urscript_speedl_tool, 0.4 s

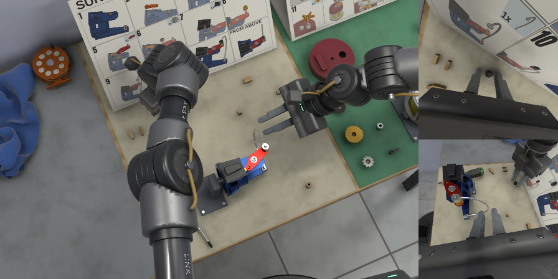R 112 1251 443, -71 69 -13, -38 -22 90, 16. L -107 1356 527, 0 100 0, 73 0 68, 30. Base. Camera 1372, -1 95 31, 100 1 0

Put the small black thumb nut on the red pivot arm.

speedl(in_tool([-0.056, -0.001, -0.172, -0.08, -0.06, 0.29]), a=5) # right
rq_move(185) # right
speedl(in_tool([0.001, 0.000, 0.002, -0.01, -0.01, 0.00]), a=5) # left
rq_move(234) # left
set_base([0.000, 0.000, 0.000])
